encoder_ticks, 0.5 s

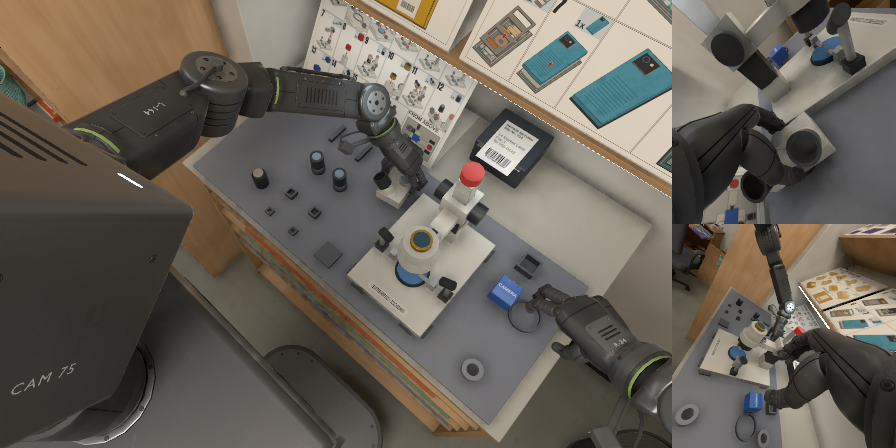R joints 111 84 -131 121 128 -33 -61, 407 -233 269, 9 24 -97, 36 90 26, 45, tips 12 11 104, 20 68 105, 5 68 105, -8 34 55, -18 33 50. L joints 62 25 -98 50 126 -44 -81, 561 120 41, 0 0 -100, -15 99 0, 50, tips 12 -8 105, 20 -70 105, 6 -71 105, -8 -33 51, -17 -33 46. Torso joints 847. Base. Camera 144 -141 883, 28 32 -91, 68 -73 -5
3316,2999,557,3426,3507,1672,1350,45,12,11,104,20,68,105,5,68,105,-8,34,55,-18,33,50,2759,2334,936,2618,3481,1549,1126,50,12,-8,105,20,-70,105,6,-71,105,-8,-33,51,-17,-33,46,847,0,0,2048

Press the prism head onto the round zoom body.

3317,3001,557,3427,3505,1671,1351,45,12,10,104,20,68,105,5,68,105,-8,34,54,-17,33,49,2857,2387,836,2783,3395,1633,1375,35,14,-36,99,19,-57,104,5,-56,102,-8,-34,48,-18,-34,43,847,0,0,2048
